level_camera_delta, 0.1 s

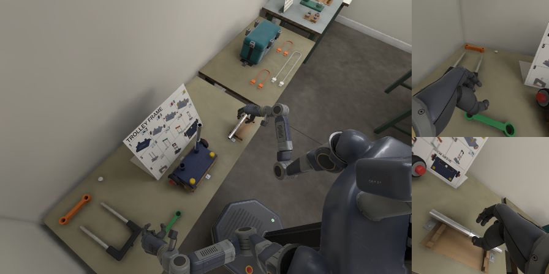R 317 940 668, -17 98 6, -81 -17 56, 35, tips 15 22 125, 24 71 125, 6 72 126, -10 40 66, -22 39 60. L -120 923 82, 0 77 64, 100 0 0, 24, tips 15 -20 124, 15 -74 125, 6 -44 74, -10 -40 66, -22 -39 60. Base. Camera 1016, 9 87 49, 99 -10 0

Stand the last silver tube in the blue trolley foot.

R500504500500500500501t499499500m500501500r500500500l500500500 L500500500500500500499t500500500i500500500m500500500r500500500l500500500 B500500500
